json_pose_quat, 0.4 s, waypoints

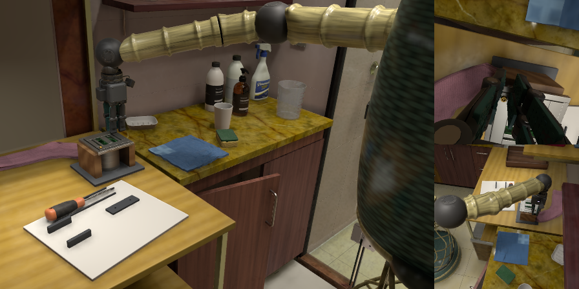R 962 -97 120, 0 -2 -100, -95 30 0, 15. Base. Camera 61 724 635, 48 -76 -43, -83 -56 6
{"arm": {"position": [0.962, -0.097, 0.120], "rotation": [0.008, 0.593, -0.805, 0.007], "gripper": 0.015}, "base": [0.000, 0.000, 0.000]}

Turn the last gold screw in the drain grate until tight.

{"arm": {"position": [0.964, -0.097, 0.119], "rotation": [0.008, 0.647, -0.762, 0.007]}}
